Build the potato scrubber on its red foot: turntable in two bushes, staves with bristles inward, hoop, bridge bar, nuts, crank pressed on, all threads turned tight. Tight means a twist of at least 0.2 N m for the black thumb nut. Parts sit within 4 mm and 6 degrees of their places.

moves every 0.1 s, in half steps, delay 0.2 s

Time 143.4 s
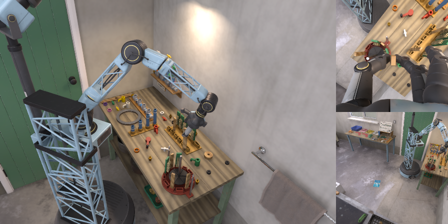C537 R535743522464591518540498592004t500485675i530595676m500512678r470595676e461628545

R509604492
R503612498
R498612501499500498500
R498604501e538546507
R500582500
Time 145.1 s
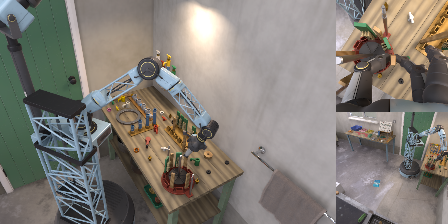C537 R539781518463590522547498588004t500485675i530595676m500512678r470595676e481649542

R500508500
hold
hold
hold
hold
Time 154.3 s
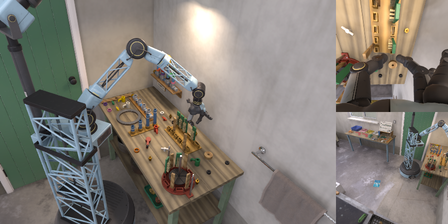C537 R558772584504600505585494553021t500477675i530625657m500521678r470619662e458640584

R499524503
R500512500e501508509
Re498504508
hold
R500500500
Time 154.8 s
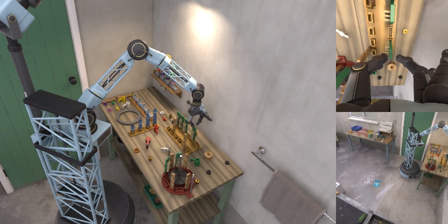C537 R559777586505600504585494552021t500477675i530625657m500521678r470619662e459643588

hold
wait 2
R497516499
R496534500
R496542500
R497532499t500501500m500499500
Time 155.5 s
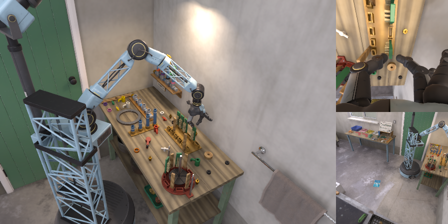C537 R559778586505600504585494552021t500477675i530625657m500521678r470619662e459644589

R499520498t500504500m500496500
R499512498
Rt500504500m500496500
Rt500504500m500496500
Rt500504500m500496500
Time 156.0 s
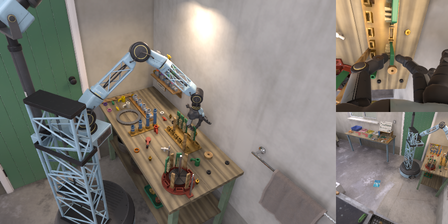C537 R558785586505600504585494552016t500479675i530625657m500518678r470619662e462647590

Rt500504500m500496500
Rt500504500m500496500
R500500500t500504498i500499501m500493497r500505495
Rt500514494i500494505m500477489r500502498
Rt500523488i500493506m500463478r500499501
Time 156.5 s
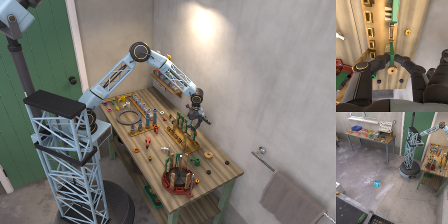C537 R558785586505600504585494552007t500484676i530625657m500514678r470619662e462647590

Rt500526486i500492506m500461475r500495504
R500488500t500527486i500492506m500461476r500494504
R500468500t500526486i500492506r500494504
R503452493i500492505r500494504
R504446481i500492505r500492505
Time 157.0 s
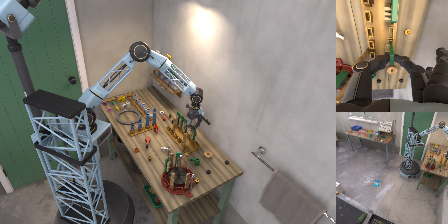C537 R558784587505600504585494552003t500486675i530615665m500512677r470612667e461647590

R512452456i500492505
R519462430i500492505r500495503
R527470409i500492505r500496502
R530472399i500491504
R525468395e519494456
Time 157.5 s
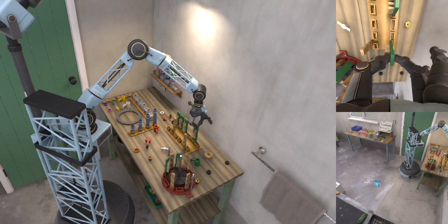C537 R561773576505600504585494552003t500486675i530603672m500512677r470604673e460641584

R519468393i500495502r500497501e515490457
R507468393e508484454
R496468391497502499500r500496501
R481468393r500496502
R470466398
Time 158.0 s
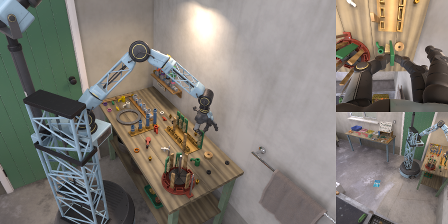C537 R566765550505600504585494552003t500486675i530594676m500512677r470599675e464639572

R459468400
R449468402
R443470408
R443470413e469466463
R453480428e477476472
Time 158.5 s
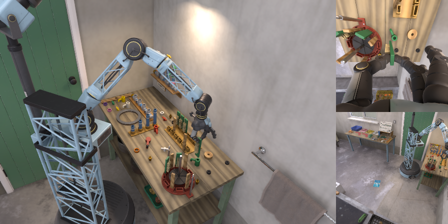C537 R556757525505600503586494551003t500486674i530594676m500512677r470595676e460630560

R465492449e487486480
R479510471e500498488
R490524485e509506496
R498528497e513510501
R501516502e508506502
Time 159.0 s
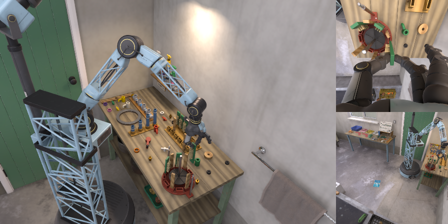C537 R547755511505600503586494551003t500486674i530594676m500512677r470595676e455625553

R501506502e503504501
Re501502502
hold
hold
hold
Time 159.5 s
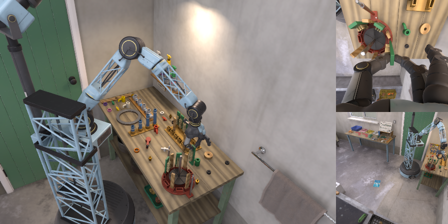C537 R547759510505600503586494551003t500486674i530594676m500512677r470595676e457626553

R500520500503500501500
R503542501506500501500
R502564499
R502570499
R498566501
R500550500
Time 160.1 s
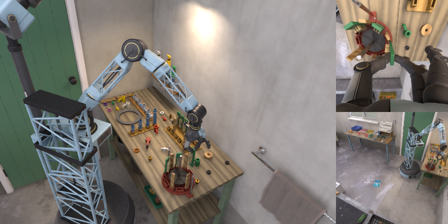C537 R547766510504600505586494551003t500486674i530594676m500512677r470595676e461629551

R500528500
hold
hold
hold
hold
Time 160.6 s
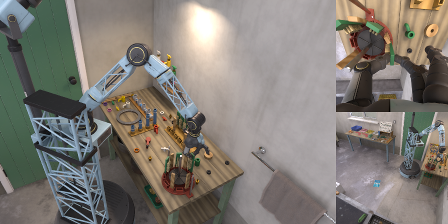C537 R547777511504600506586493551003t500486674i530594676m500512677r470595676e466634550

R497502499
R499506498
R500510500
R500512500
R498512501
R500512500
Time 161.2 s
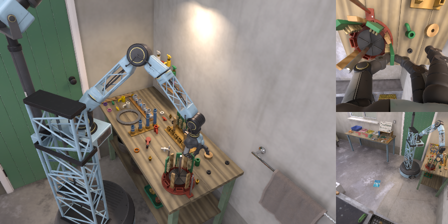C537 R547778511505600505586493551003t500486674i530594676m500512677r470595676e466634550

R500512500
R500512500
R500512500
R500510500
R500512500e506508506
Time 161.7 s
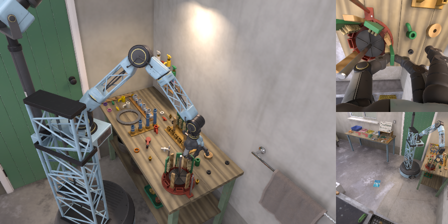C537 R547781510504600505586493551003t500486674i530594676m500512677r470595676e468636550

R498510501t500518492m500471485
R499510503t500505498m500491497
R500506500t500499500m500500501
Rm500500499
Rt500500499m500500499
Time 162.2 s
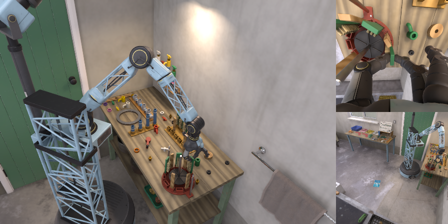C537 R547784511504600505586493551004t500485675i530594676m500513677r470595676e469637550

Rt500500499m500500499
Rt500497499m500502499
Rm500503500
Rm500502500
Rt500499501i500510495m500502501r500510495
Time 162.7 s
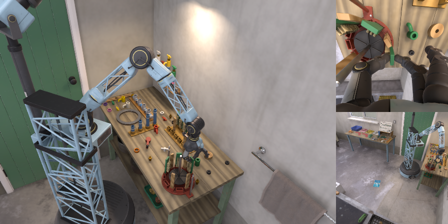C537 R547784511505600505586493551010t500482674i530594676m500515677r470595676e470637550

Rt500498501i500517491m500502500r500517491
R500486500i500517491m500502500r500522486
R498468501t500498501i500516489m500502500r500518487
R498452516t500497501i500514489m500503501
R495450537500502500500i500512491r500508493
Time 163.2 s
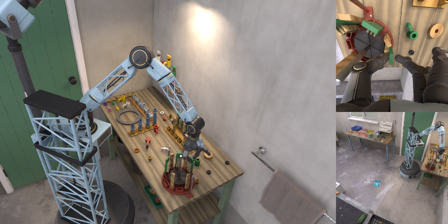C537 R547783511505600506586493551015t500480675i530611668m500518677r470613666e469637550

R494450564i500507495r500505496
R490448588498502501500i500503497m500501500
R488450603497502499500
R487456609497504499500i500501499e451476560
R486474611i500503497e458486560
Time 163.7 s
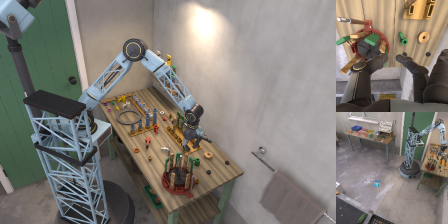C537 R546770524505600505586493550020t500477676i530623659m500521678r470625657e460630556

R489490615500502500500i500503497e466494558
R487512616500504500500i500505496
R487524613i500503497
R489534597498502501500
R491534575i500504496
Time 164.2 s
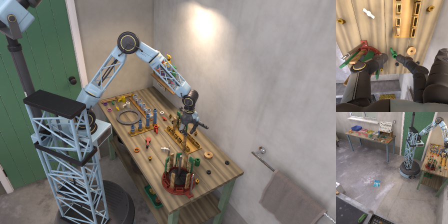C537 R543767552506600503588493547020t500477676i530621660m500521678r470625657e450627571

R494536547500502500500i500503497
R497538521
R499532506
Ri500503497
R499504498
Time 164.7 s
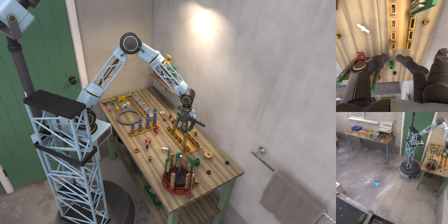C537 R541776566505600502588494546020t500477676i530619662m500521678r470625657e450631580

R499500498i500503497
Ri500503497
Ri500503497
R500500500
Ri500505496
hold
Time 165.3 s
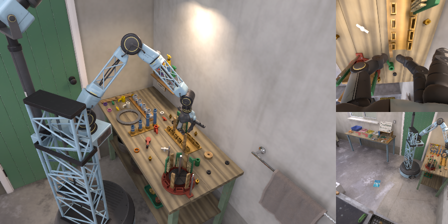C537 R541777566505600503588494546020t500477676i530616664m500521678r470625657e451632580

R500502500i500505496
R497512499500496500500i500505496
R497524499500494500500i500504496
R497532499500494500500
R500530500500496500500i500504496
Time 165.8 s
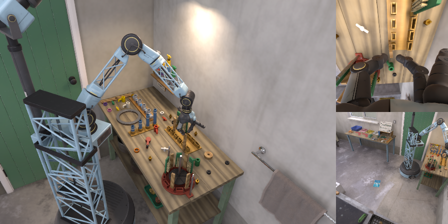C537 R541779566505600503588494548020t500477676i530621660m500521678r470625657e452632580

R500524500
R500518500t500502500i500504496m500498500
R498514501t500505500m500495500
R500508500m500495500
R500504500t500505500m500495500
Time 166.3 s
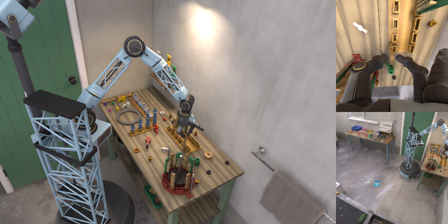C537 R541785566505600503587494550019t500478676i530621661m500520678r470625657e455635580

Rt500505500m500495500
Rt500505500m500495500
Rt500502500m500498500
Rt500510495i500503497m500483492r500498502
Rt500520490i500499500m500468482r500494505
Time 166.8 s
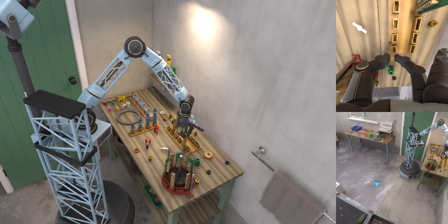C537 R541786566505600503587494550007t500484676i530620661m500515679r470625657e456635580

Rt500527485i500496503m500459474r500492506
Ri500495504r500492506
Ri500496503r500492506
R500486500i500497502r500492505e492496505
R500466500m500459475r500492505
